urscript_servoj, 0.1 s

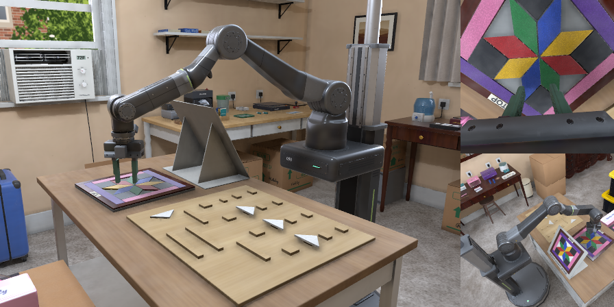R joints 13 72 41 0 67 116, 736 -221 52, 0 1 -100, -78 63 0, 42. Torso joints 534. Base. Camera 1174 888 428, -59 -77 -25, -80 60 0
servoj([0.2257, 1.2587, 0.7125, 0.0056, 1.1690, 2.0237])
rq_move(157)
set_torso([0.534])
set_base([0.000, 0.000, 0.0000])

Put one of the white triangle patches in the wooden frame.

servoj([0.1782, 1.1748, 0.8404, 0.0065, 1.1264, 2.0095])
set_base([0.000, 0.000, -0.0004])
